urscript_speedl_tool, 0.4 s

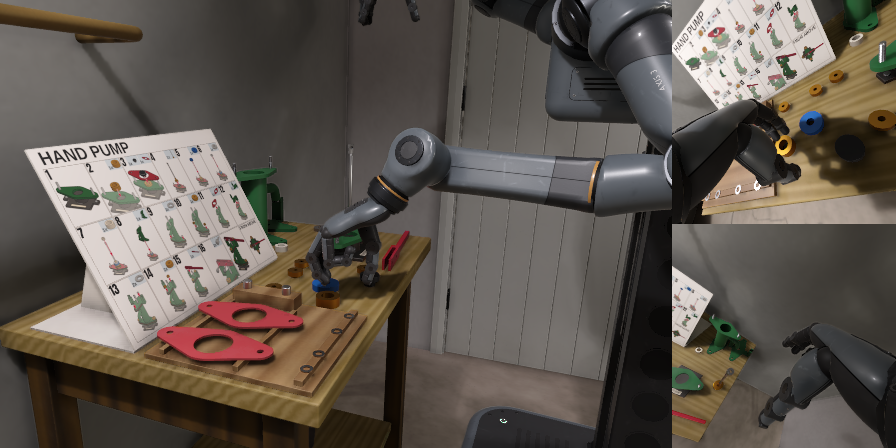R 114 -156 1180, 0 100 0, -91 0 41, 96, tips 17 -13 122, 29 106 123, 6 107 125, -18 107 121. L 21 286 755, 0 100 1, 100 0 -10, 50, tips 17 -14 124, 27 -80 125, 6 -80 125, -13 -40 67. Base. Camera 326, 0 26 97, 100 -1 0

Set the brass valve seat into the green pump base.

speedl(in_tool([0.000, 0.000, 0.000, 0.00, 0.00, 0.00]), a=5) # right
rq_move(0) # right
set_thumb([0.000, 0.000, 0.000]) # right
set_index([0.000, 0.000, 0.000]) # right
set_middle([0.000, 0.000, 0.000]) # right
set_ring([0.000, 0.000, 0.000]) # right
speedl(in_tool([-0.014, -0.025, -0.006, 0.00, -0.01, -0.01]), a=5) # left
rq_move(121) # left
set_thumb([0.000, 0.000, 0.000]) # left
set_index([0.000, 0.000, 0.000]) # left
set_middle([0.000, 0.000, 0.000]) # left
set_ring([0.000, 0.000, 0.000]) # left
set_base([0.000, 0.000, 0.000])
